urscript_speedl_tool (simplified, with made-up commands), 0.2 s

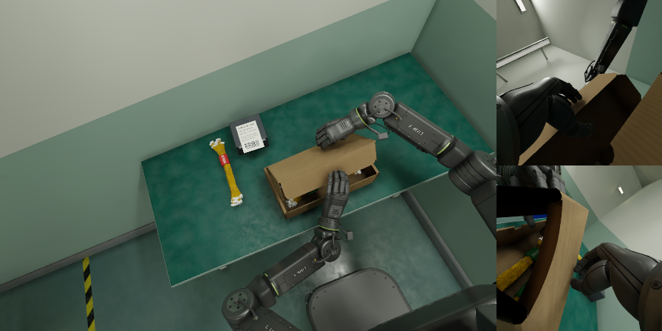R 128 864 425, -34 94 3, -86 -30 -40, 12, tips 12 30 103, 17 53 104, 3 55 105, -10 56 102, -23 58 92. L 147 857 301, 5 23 97, -31 93 -21, 51, tips 13 -9 104, 17 -71 105, 4 -74 105, -10 -73 102, -23 -72 92. Base. Camera 1002, -13 91 39, 99 14 0

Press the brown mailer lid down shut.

right: speedl(in_tool([0.011, 0.005, 0.007, 0.00, 0.00, 0.00]), a=5)
right: rq_move(227)
right: set_thumb([0.000, 0.000, 0.000])
right: set_index([0.000, 0.000, 0.000])
right: set_middle([0.000, -0.005, 0.000])
right: set_ring([0.000, 0.000, 0.000])
right: set_little([0.000, 0.000, 0.000])
left: speedl(in_tool([0.021, 0.038, -0.025, -0.50, 0.37, -0.27]), a=5)
left: rq_move(106)
left: set_thumb([0.000, 0.000, 0.000])
left: set_index([0.000, 0.000, 0.000])
left: set_middle([0.000, 0.009, 0.001])
left: set_ring([0.000, 0.000, 0.000])
left: set_little([0.000, 0.000, 0.000])
set_base([0.000, 0.000, 0.00])
